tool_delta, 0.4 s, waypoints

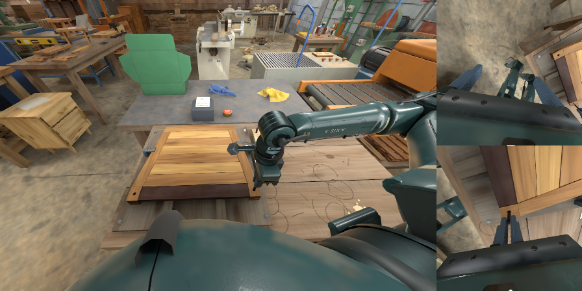R 121 404 234, 1 100 -1, -3 1 100, 8. L -405 230 18, 0 100 1, 68 0 73, 110. Base. Head -17 46. Camera 499, 0 72 69, 100 0 0

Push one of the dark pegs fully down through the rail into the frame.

R501500529500500500493 L500500500 B500500500 E500500
